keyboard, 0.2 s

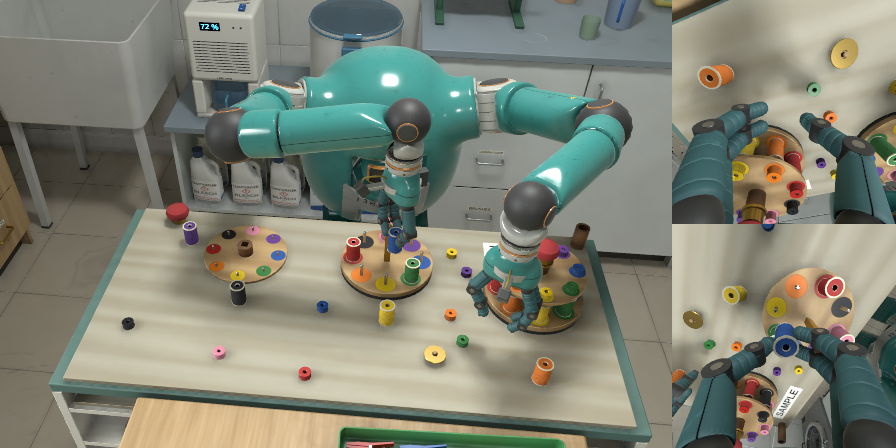R 115 782 878, -1 100 0, -34 0 94, 18, tips 0 -18 145, 12 18 146, -12 17 146. L 280 830 731, -1 100 0, -90 -1 43, 35, tips 0 26 146, 12 -25 147, -12 -26 146. Base. Camera 920, 1 65 76, 100 -1 0

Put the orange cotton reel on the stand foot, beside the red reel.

R> d24 f3 w17 x15 L> d31 f4 s34
